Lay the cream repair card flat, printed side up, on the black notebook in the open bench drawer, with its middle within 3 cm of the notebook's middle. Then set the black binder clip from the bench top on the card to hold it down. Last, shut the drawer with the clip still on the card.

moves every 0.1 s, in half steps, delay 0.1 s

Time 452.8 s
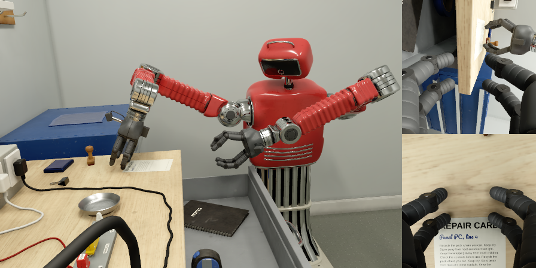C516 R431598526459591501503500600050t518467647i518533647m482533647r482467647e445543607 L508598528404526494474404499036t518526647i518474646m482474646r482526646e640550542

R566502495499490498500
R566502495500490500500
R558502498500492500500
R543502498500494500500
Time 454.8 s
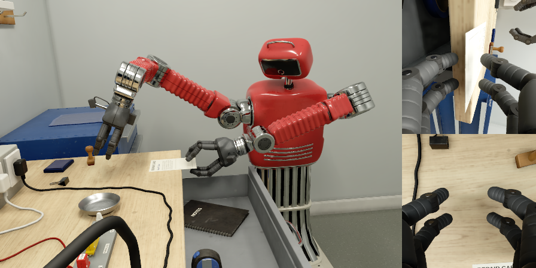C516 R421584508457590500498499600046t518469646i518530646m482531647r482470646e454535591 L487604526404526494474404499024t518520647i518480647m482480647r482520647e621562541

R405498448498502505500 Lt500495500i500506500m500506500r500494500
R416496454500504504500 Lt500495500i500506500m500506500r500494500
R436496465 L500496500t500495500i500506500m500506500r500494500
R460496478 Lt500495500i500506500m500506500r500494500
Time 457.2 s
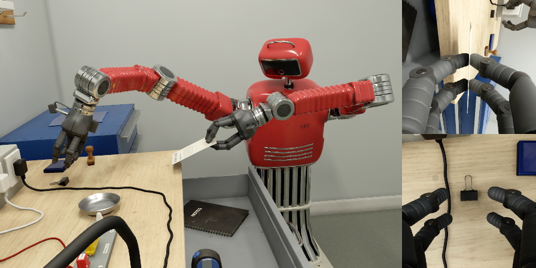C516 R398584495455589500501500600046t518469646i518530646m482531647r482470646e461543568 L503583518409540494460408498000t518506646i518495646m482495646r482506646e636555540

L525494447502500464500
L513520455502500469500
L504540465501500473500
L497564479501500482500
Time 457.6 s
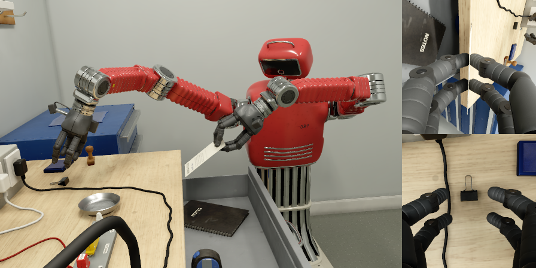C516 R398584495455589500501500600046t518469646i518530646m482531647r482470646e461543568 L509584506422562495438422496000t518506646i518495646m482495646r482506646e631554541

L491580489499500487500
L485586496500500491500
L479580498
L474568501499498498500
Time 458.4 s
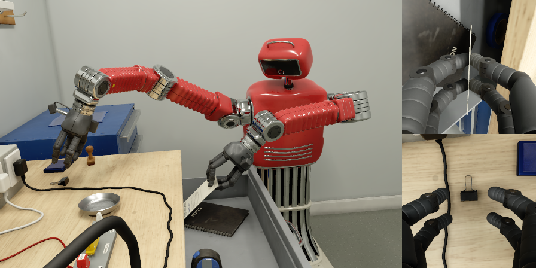C516 R398584495455589500501500600046t518469646i518530646m482531647r482470646e461543568 L502613503428570495431428496000t518506646i518495646m482495646r482506646e619567540

L519536503
L523532503
L519528503
L514520502
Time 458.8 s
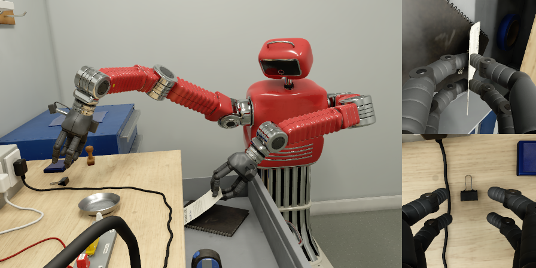C516 R398584495455589500501500600046t518469646i518530646m482531647r482470646e461543568 L506621503428569495431428495000t518506646i518495646m482495646r482506646e623571538

L510512502
hold
hold
hold
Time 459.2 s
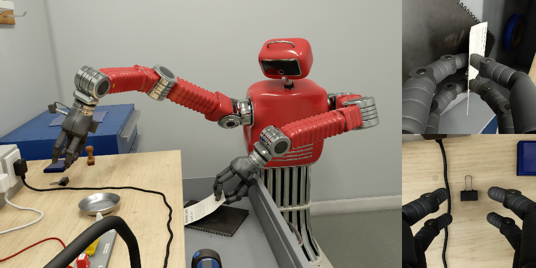C516 R398584495455589500501500600046t518469646i518530646m482531647r482470646e461543568 L507624503428569495431428495000t518506646i518495646m482495646r482506646e625572538

L501496502t500494497i500509496m500509496r500490496
Lt500499500i500501500m500501500r500499500
Lt500501500i500499500m500499500r500501500
hold
Lt500501499i500500499m500500499r500501499
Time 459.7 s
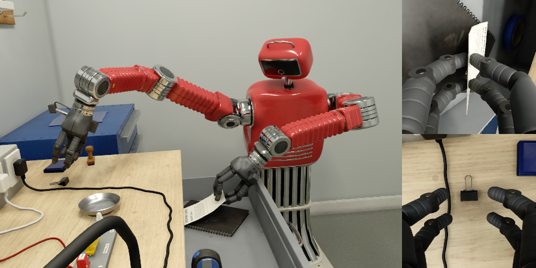C516 R398584495455589500501500600046t518469646i518530646m482531647r482470646e461543568 L507624503428569495431428495000t518507646i518494647m482493647r482507647e625572538

L501496502i500499499m500499499
L507490501t500505500i500495500m500495500r500505500
L514482502t500509500i500490500m500490500r500510500
L523472503t500509500i500489500m500490500r500510500
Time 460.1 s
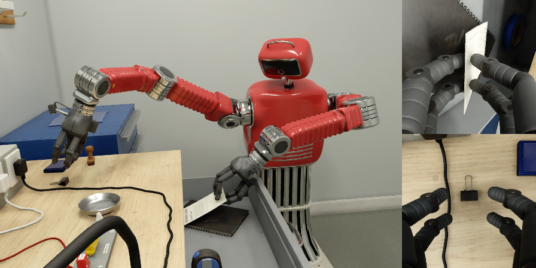C516 R398584495455589500501500600046t518469646i518530646m482531647r482470646e461543568 L507623503428570495431428495000t518509646i518492646m482492646r482508646e625572538

L530468504500502500500t500506500i500493500m500493500
L528470503t500502501
L519476503t500501501i500499501
L510486502
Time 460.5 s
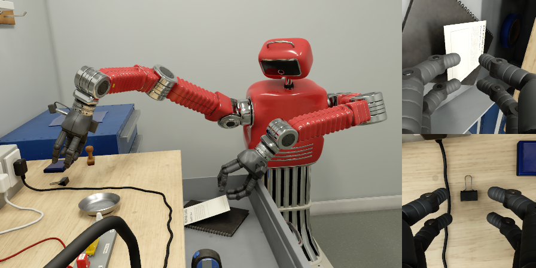C516 R398584495455589500501500600046t518469646i518530646m482531647r482470646e461543568 L513618504428570496431428496021t518519646i518482646m482481646r482518646e631568537

L503494503
hold
hold
R495502502 L503486503
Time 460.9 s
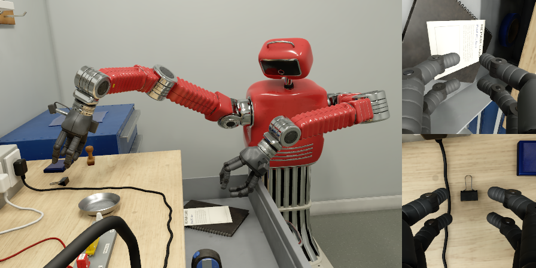C516 R398584495455589500501500600046t518469646i518530646m482531647r482470646e461543568 L514616504428570496431428496022t518519647i518481647m482481646r482519646e633567537

R486510504t500503500i500494499m500494499r500505499 L510474502500498500500
R476522504t500501500i500499500m500499500r500501500 L519454503
R469530503t500502500i500498500m500497500r500503500 L528440503500498500500
R470536502i500501501m500501501r500499501 L543434503500496500500
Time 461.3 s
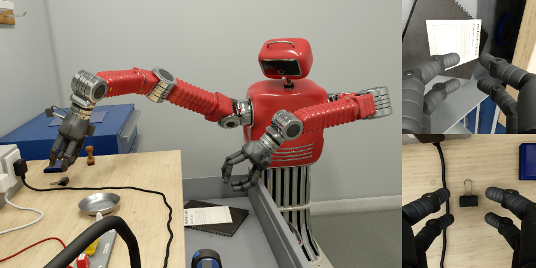C516 R395587496455589500501500600042t518470646i518528646m482528646r482472646e460545568 L517610504428569495431428495022t518519647i518481647m482481646r482519646e635564537

R476538504501500502500 L558438503500494500500
R486532504i500501500m500501500 L574452504500494500500
R495526502 L592464505499494503500e591470512
R500518500 L602476503499494503500e599476517
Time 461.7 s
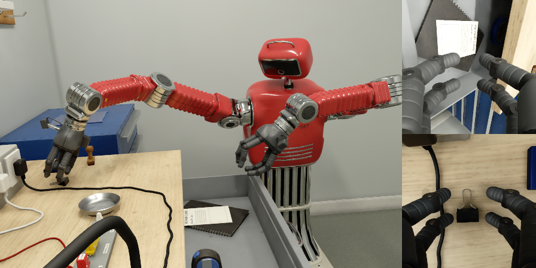C516 R391595496454589501501499600042t518471646i518529647m482529647r482471647e459549566 L530599504428569492431428493022t518519647i518481647m482481646r482519646e646556539

R501512502t500501500i500498500m500498500r500502500 L606480503501494502500
Rt500504500i500495500m500494500r500506500 L605484504502494499500
Rt500508500i500491500m500491500r500509500 L606484503500494500500
Rt500510500i500490500m500495500r500505500 L609482504500492500500
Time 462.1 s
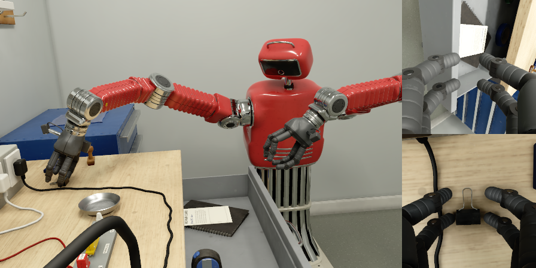C516 R391598496454589501501499600038t518473646i518527646m482527647r482473647e458550567 L549597505428568489433427490022t518519647i518481647m482481646r482519646e667553543

R501494502t500504500i500495500m500495500r500506500 L605484504500492500500
R498486501t500504500i500496500m500500499r500500499 L603484505500494500500e585500543
R499472503t500501499i500497499m500494498r500507498 L607484505500494500500
R501452502t500505498i500491497m500488496r500512496 L607484505500494500500
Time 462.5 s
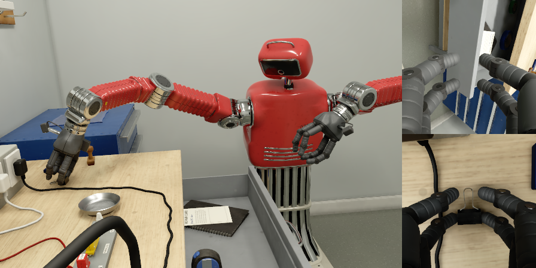C516 R390596496454589501501499600021t518482646i518518646m482523647r482477647e458549567 L573593505428568484434426486022t518519647i518481647m482481646r482519646e686553552

R501444502t500508497i500486494m500482494r500518494 L605486504500494500500
R502448499m500482494r500518494 L597486503500494500500
R503460501i500494497 L585484504501494502500
R499480503 L561488504500496500500
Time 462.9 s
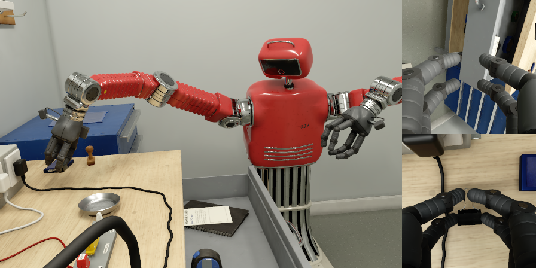C516 R391586496454589501501500600000t518489643i518505641m482522646r482479646e461548564 L594591506428567481435426483022t518519647i518481647m482481646r482519646e703556562

R498492501 L538492501
Ri500500501 L518494501500498500500
hold
hold
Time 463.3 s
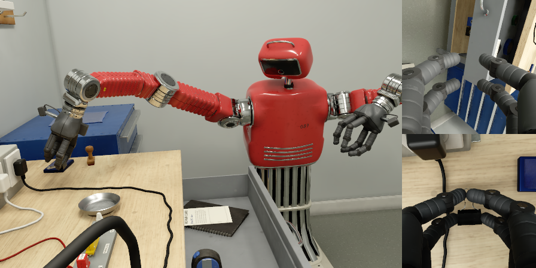C516 R391585496454589501501500600000t518490643i518505641m482522646r482479646e462548563 L601590506429567479436426482022t518519647i518481647m482481646r482519646e709559568

hold
hold
Ri500500499
R508496503500498500500
R521498504500494500500
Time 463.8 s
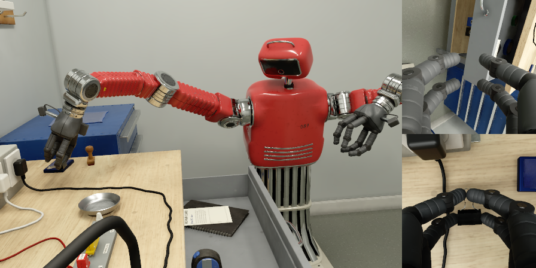C516 R391585496454589501500500600000t518490643i518505641m482522646r482479646e462548563 L602590506429567479436426482022t518519647i518481647m482481646r482519646e709559568

R542496506498488501500e473470558
R562496506498484501500 Le498494501
R579496506499480498500
R597498507499476498500
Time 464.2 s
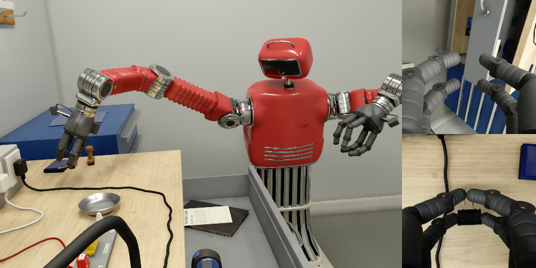C516 R398585496454589497493500600000t518490643i518505641m482522646r482479646e458542573 L602590506429567479436426481022t518519647i518481647m482481646r482519646e709558568

R610500511500472500500 L501500502
R613498509502472499500
R616498510501472497500
R615500508501470497500e493494534
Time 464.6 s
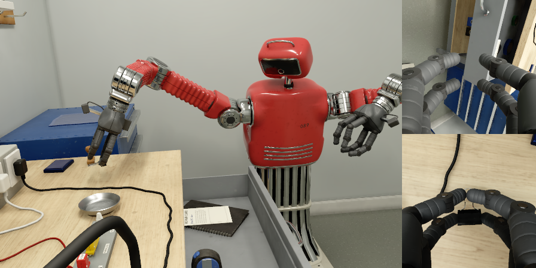C516 R423585498455589487473500596000t518490643i518505641m482522646r482479646e455536586 L602590506429567479436426482022t518519647i518481647m482481646r482519646e709558568

R616500510501470497500
R611498510502472499500
R615496508500470500500
R613498509499470498500
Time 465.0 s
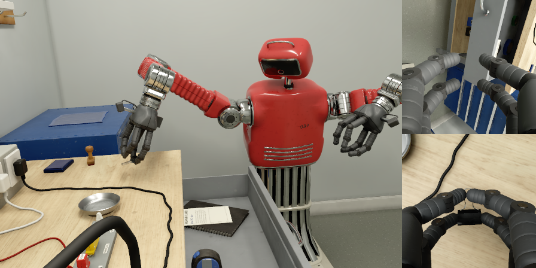C516 R447585499459589478453500588000t518490643i518505641m482522646r482479646e454534592 L602590506429567479436426482022t518519647i518481647m482481646r482519646e709558568

R613500509501470497500
R613498509501472497500
R615498508500472500500
R615498508499470498500
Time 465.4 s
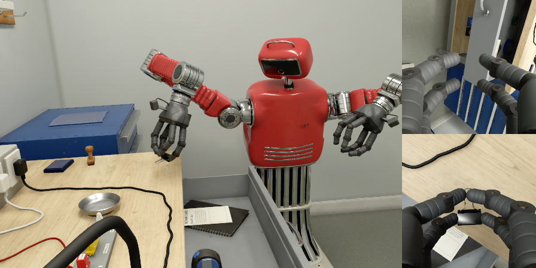C516 R470586500465589471436500577000t518490643i518505641m482522646r482479646e457530593 L602590506429567479436426482022t518519647i518481647m482481646r482519646e709558568

R611502508501470497500e520486485
R599512507501472497500e516490482
R579528506500476500500e511496480
R553550505500478500500e501506482
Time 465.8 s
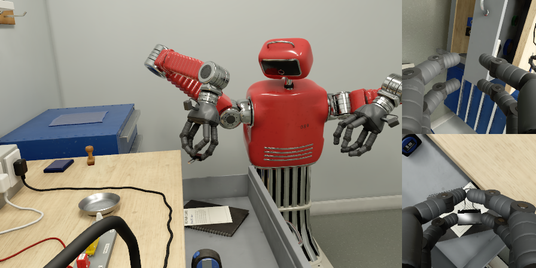C516 R492588501472589464422500562000t518490643i518505641m482522646r482479646e462526590 L602590506429567479436426482022t518519647i518481647m482481646r482519646e709558568

R530572504499480498500
R512592501499482498500
R501596502499484498500
R498598501500486500500
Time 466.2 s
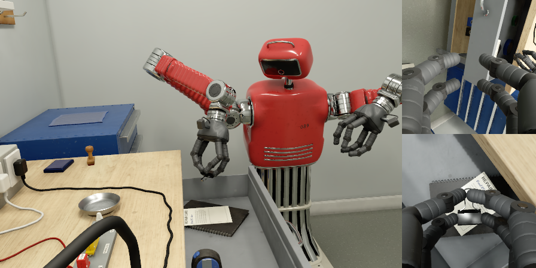C516 R498604502477589460414500551000t518490643i518505641m482522646r482479646e461529586 L602590506429567479436426482022t518519647i518481647m482481646r482519646e709558568

R498592501500490500500
R496584502500492500500
R496568502
R496550502
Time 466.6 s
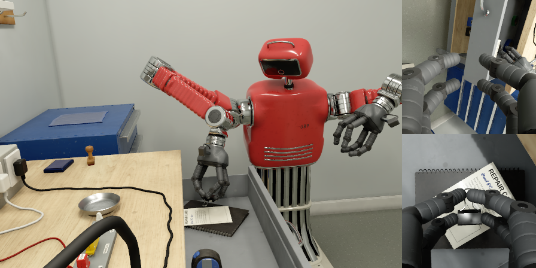C516 R498621502479589459411500545000t518490643i518505641m482522646r482479646e458536581 L602590506429567479436426482022t518519647i518481647m482481646r482519646e709558568

R501538502
R499526503
R499518503
R500510500
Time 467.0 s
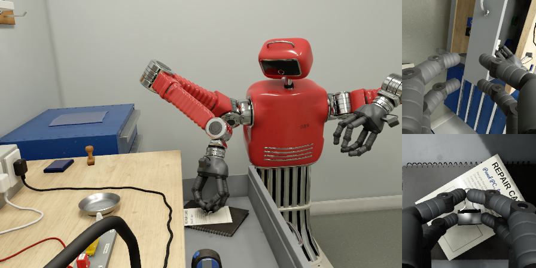C516 R498631502480589459410500544000t518490643i518505641m482522646r482479646e458539577 L602590506429567479436426482022t518519647i518481647m482481646r482519646e709558568

R500504500
hold
R499498503
hold
hold
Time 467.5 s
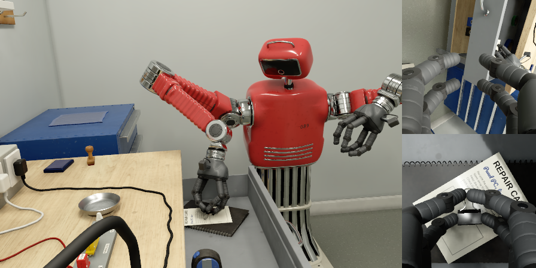C516 R498632502480589459410500544000t518490643i518505641m482522646r482479646e458539576 L602590506429567479436426482022t518519647i518481647m482481646r482519646e709558568

hold
Ri500500501m500483495r500516495
Rt500494502i500507503m500490497r500509497
Rt500486503i500517505m500501499r500499499
Rt500483503i500521504m500506500r500493500
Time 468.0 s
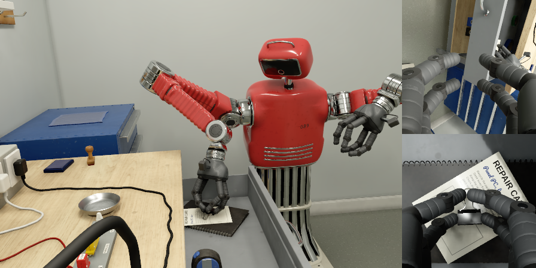C516 R498632502480589459410500544002t518488644i518507642m482522646r482479647e458539576 L602590506429567479436426482022t518519647i518481647m482481646r482519646e709558568

Ri500517503m500507500r500493500
Ri500509501r500494500
Rr500498500
Rm500501500
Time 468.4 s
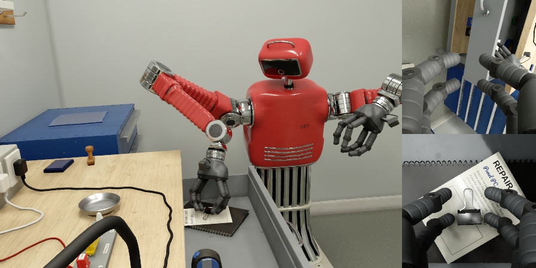C516 R498632502480589459410500544039t518472647i518527647m482528646r482472646e458539576 L602590506429567479436426482022t518519647i518481647m482481646r482519646e709558568

R501494502t500497500i500503500m500502500r500498500
R501486502
R501474502
R501456502
R501446502
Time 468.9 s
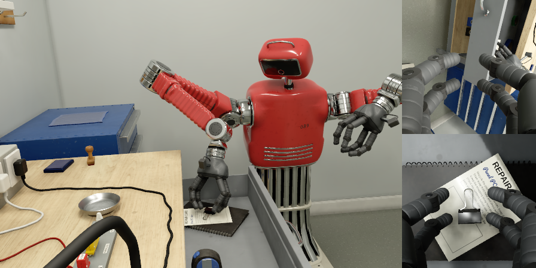C516 R498630502480589459410500544046t518469647i518530647m482530646r482470646e458539577 L602590506429567479436426482022t518519647i518481647m482481646r482519646e709558568

R503448501
R503462501
R503480501
hold
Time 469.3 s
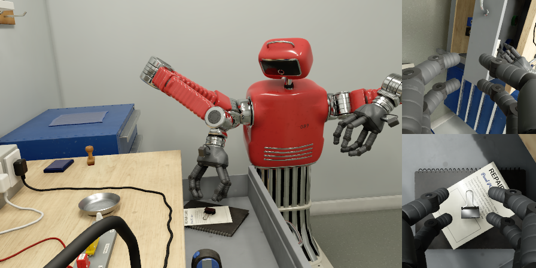C516 R498622502480589459410500544046t518469647i518531647m482530646r482469646e458536581 L602590506429567479436426482022t518519647i518481647m482481646r482519646e709558568

hold
R509488505502496499500t500501500i500499500
R524478509504492500500t500504500i500496500m500496500r500504500
R544462516509488500500t500507500i500492500m500493500r500507500
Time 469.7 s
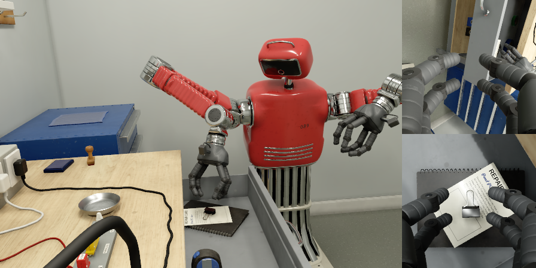C516 R499620502480589459410500544046t518469647i518531647m482530646r482469646e458535581 L602590506429567479436426482022t518519647i518481647m482481646r482519646e709558568

R561452519513482501500t500510500i500490500m500490500r500510500
R576444523516478502500t500511500i500489500m500489500r500511500
R586444527518474501500t500505500i500496500m500495500r500505500e538472481
R597454532521472502500t500504498i500493498m500494498r500506498e533488466
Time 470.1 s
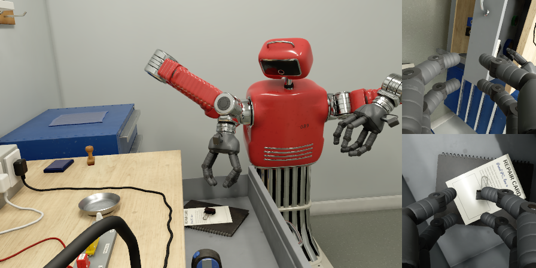C516 R510611506484592465406496533025t518480647i518521647m482521646r482479646e464529580 L601590506429567479436426482022t518519647i518481647m482481646r482519646e709558568

R597470532522472501500t500501500i500499500m500499500r500501500e530504450
R603482531524470500500t500504501i500496501m500497501r500504501e533516435
R608488531524468500500t500503501i500498501e537528425
R606494532522470501500t500502499i500497499m500497499r500503499e547528423
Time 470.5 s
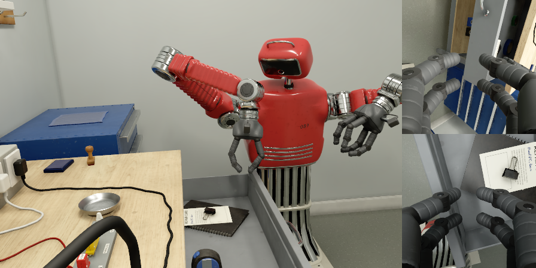C516 R531605512489597476401491512017t518484646i518517647m482517646r482483646e471528571 L602590506429567479436426482022t518519647i518481647m482481646r482519646e709558568

R601500530522470501500t500507497i500489496m500490496r500510496e553526426
R586512527520472500500t500500501i500499500m500499500r500501500e549530433
R566530521517476499500t500498501i500502501e539540439
R536552512513484499500r500496502e522546451
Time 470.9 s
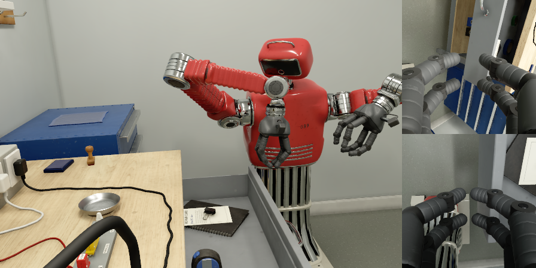C516 R551605519491599490401490489005t518489645i518509645m482510645r482490645e482534556 L602590506429567479436426482022t518519647i518481647m482481646r482519646e709558568

R512568508511488500500t500499500e504556459
R493570503506492499500e488562468
R482564499504494500500e480552480
R473544499502496499500
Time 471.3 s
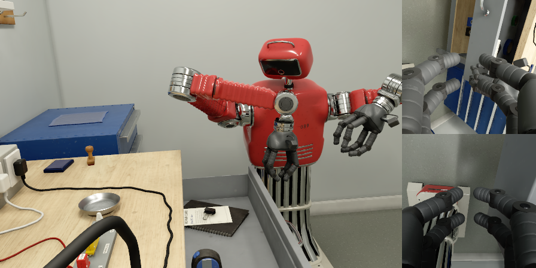C516 R556618521491600497403491479012t518486646i518513646m482514646r482486647e484544547 L602590506429567479436426482022t518519647i518481647m482481646r482519646e709558568

R467524499501496502500
R454512499499498507500
R440510498496500515500
R422512497494502522500m500505501e474502516
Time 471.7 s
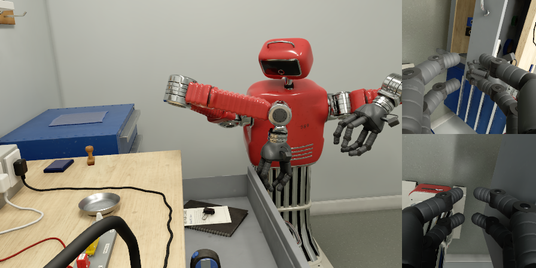C516 R550624520489599497404489476012t518486646i518514646m482510646r482486647e480548547 L602590506429567479436426482022t518519647i518481647m482481646r482519646e709558568

R411514498492500527500m500506501e476504515
R405516498492500532500e478504514
R403516499492500532500m500506501
R403516499491502534500m500505501
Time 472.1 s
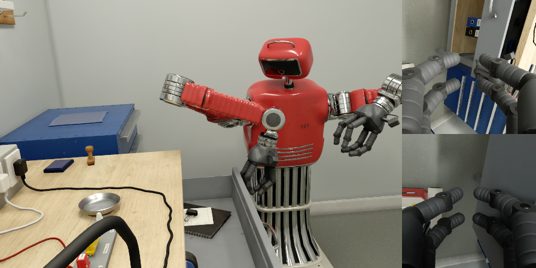C516 R536626519473596493407472477012t518486646i518514646m482512646r482486647e477548549 L602590506429567479436426482022t518519647i518481647m482481646r482519646e709558568

R405514498491500534500m500505501
R405512498489500535500e484506509
R404512496489500535500e482510508
R403516497490502537500m500509503e485510505
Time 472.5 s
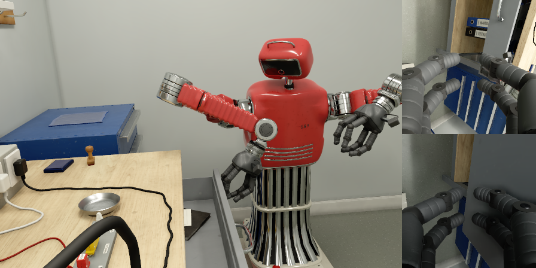C516 R515630518448584487418446480012t518486646i518514646m482511645r482486647e474547551 L602590506429567479436426482022t518519647i518481647m482481646r482519646e709558568

R404516496492500536500e486510504
R409514497491500534500m500508503e488512503
R416512498491500530500m500508502e490514502
R425510498491500528500m500506502e492510501
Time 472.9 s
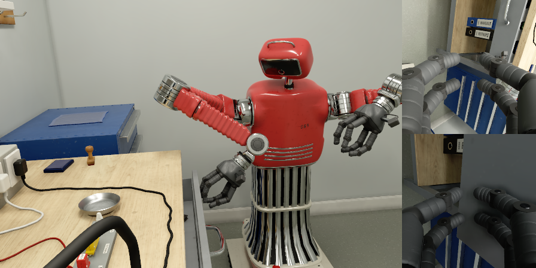C516 R498632517430570483433428483012t518486646i518514646m482514647r482486647e472550552 L602590506429567479436426482022t518519647i518481647m482481646r482519646e709558568

R432510499492500527500e495510498
R438510499495500524500e494516496
R445506498495500519500e494508501
R451504498495500513500e499498503
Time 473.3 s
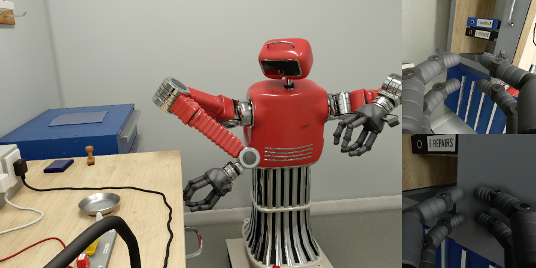C516 R482634516417552480450415487012t518486646i518514646m482514647r482486647e471552551 L602590506429567479436426482022t518519647i518481647m482481646r482519646e709558568

R458504499497500508500e496496506
R464498498497500503500
R467498499
R470498500
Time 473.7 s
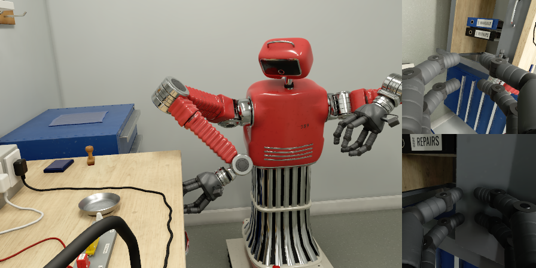C516 R475635515414546479455411489012t518486646i518514646m482514646r482486647e471552552 L602590506429567479436426482022t518519647i518481647m482481646r482519646e709558568

R474498501
R483496501m500501500
R486498502m500502501
hold
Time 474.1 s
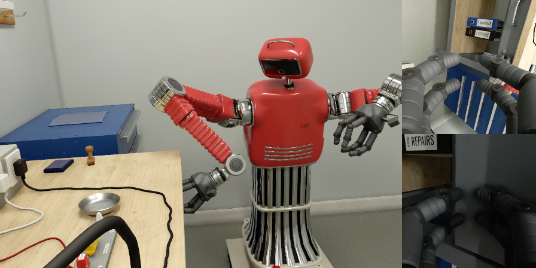C516 R470635515414546479456411489012t518486646i518514646m482514646r482486647e468551555 L602590506429567479436426482022t518519647i518481647m482481646r482519646e709558568

R492500501500500500500
R492500501m500506503
Rm500507503
Rm500507504
R501500502m500508504
R514500502t500498500i500503500m500511504r500498500
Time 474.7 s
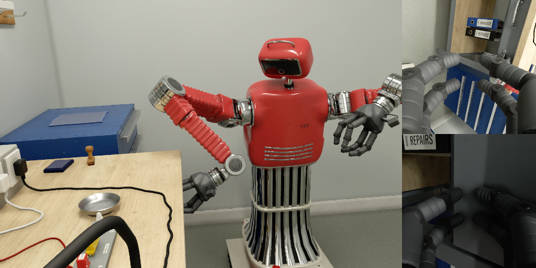C516 R470635515413545479456411489012t518486646i518514646m482511645r482486647e468551555 L602590506429567479436426482022t518519647i518481647m482481646r482519646e709558568

R534500503t500494500i500506500m500515503r500494500
R554496504t500491500i500509500m500517501r500491500
R572496505t500490500i500510500m500509498r500489500
R581496506t500490500i500511500m500505498r500489500e555510456
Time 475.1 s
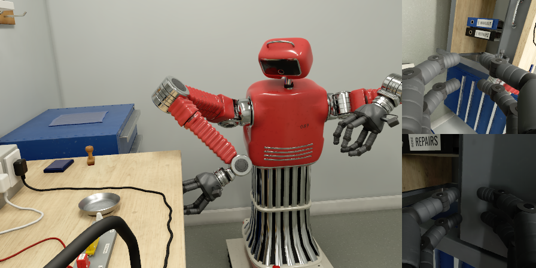C516 R476635515414546479456411489023t518480646i518519646m482526649r482481647e472551551 L602590506429567479436426482022t518519647i518481647m482481646r482519646e709558568

R581498506t500490500i500512500m500505498r500489500
R569498507t500489500i500512500m500508499r500489500e542518466
R550496504t500489500i500512500m500510500r500488500e523524477
R530496504t500489500i500511500m500511500r500488500e505526487
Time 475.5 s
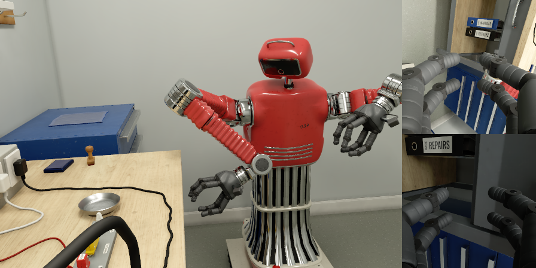C516 R490635516414546479456411489046t518469647i518531646m482532647r482469647e483553543 L602590506429567479436426482022t518519647i518481647m482481646r482519646e709558568

R514496502t500489500i500511500m500511500r500488500
Rt500489500i500511500m500511500r500488500
Rt500489500i500512500m500512500r500489500
R500498500t500489500i500512500m500512500r500489500
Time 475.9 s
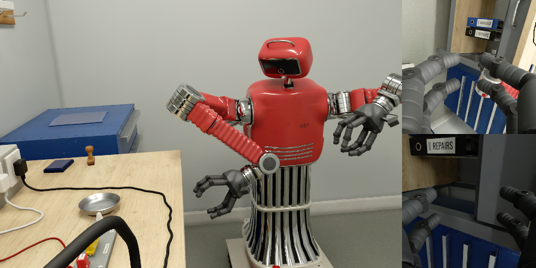C516 R496635517414546479456411489078t518453647i518546647m482546647r482453647e484556541 L602590506429567479436426482022t518519647i518481647m482481646r482519646e709558568

Rt500490500i500512500m500512500r500489500
Rt500489500i500511500m500511500r500489500
Rt500489500i500511500m500511500r500489500
Rt500492500i500511499m500511499r500489499
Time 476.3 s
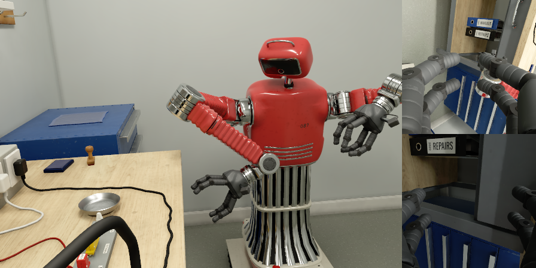C516 R496635517414546479456411489107t518438647i518561647m482561647r482439647e484556541 L602590506429567479436426482022t518519647i518481647m482481646r482519646e709558568

Rt500493500i500509499m500509499r500491499
Rt500495500i500505500m500505500
Rr500497500
hold
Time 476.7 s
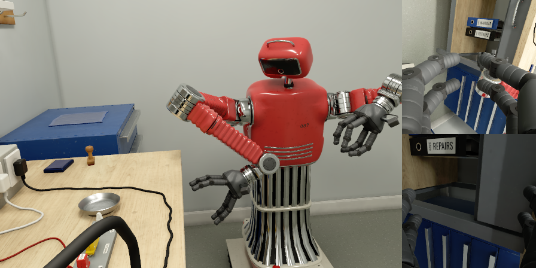C516 R496635517414546479456411489126t518427647i518573646m482574646r482427646e484556541 L602590506429567479436426482022t518519647i518481647m482481646r482519646e709558568

hold
hold
hold
hold
